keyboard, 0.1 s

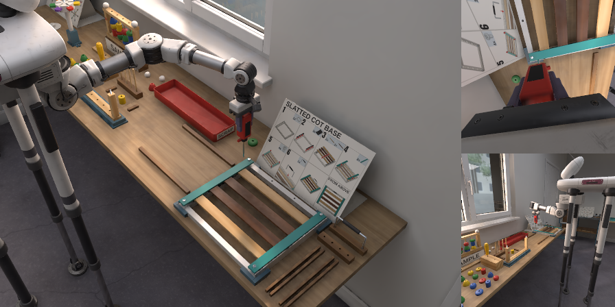R 55 1077 1316, 2 100 -2, -74 0 -67, 42. Base. Camera 1310, 0 68 73, 100 0 0

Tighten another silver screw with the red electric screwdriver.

> d5 f2 w5 x10
